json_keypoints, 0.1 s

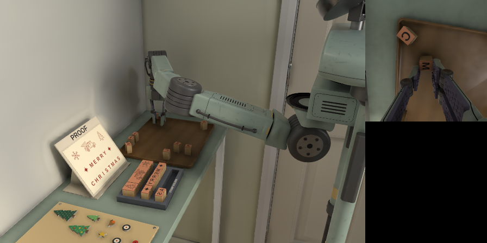R 803 -202 40, 0 0 -100, -96 -26 0, 21. Base. Camera 170 936 633, 38 -82 -42, -91 -42 0
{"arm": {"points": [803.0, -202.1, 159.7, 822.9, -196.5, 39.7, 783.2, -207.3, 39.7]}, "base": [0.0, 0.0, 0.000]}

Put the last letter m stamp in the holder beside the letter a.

{"arm": {"points": [803.0, -202.1, 162.7, 812.8, -199.2, 42.7, 793.3, -204.6, 42.7]}}
